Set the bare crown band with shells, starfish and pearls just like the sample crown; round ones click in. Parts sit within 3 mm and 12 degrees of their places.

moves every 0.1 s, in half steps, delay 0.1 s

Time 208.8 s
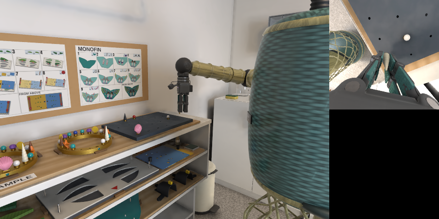C513 R521562530500600500492500600015e628520582

R429470430500498500500
R428476428e398376498
R430482426498498502500
R428486426498496502500
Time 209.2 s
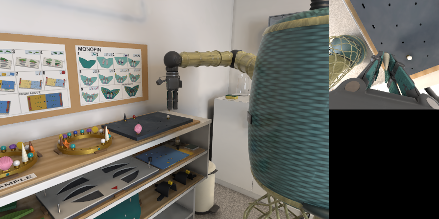C513 R507557516501600501491499600015e610497582

R424488426
R424490426498498502500
R426492426498498502500
R426492426498498502500e395448455
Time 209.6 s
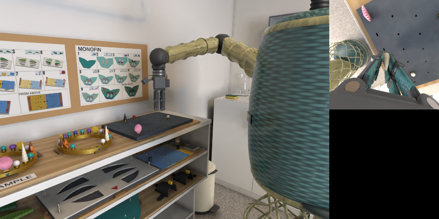C513 R488554498501600501489499599015e579471572

R428494426e398458452
R426498426498498502500e402462448
R426498428500496502500e402468444
R426498428
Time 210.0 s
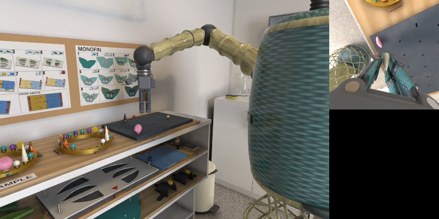C513 R474554483501600500487500599015e562464564

R426500428498498502500
R424502426498498502500
R424504428500498502500
R424506426500496502500
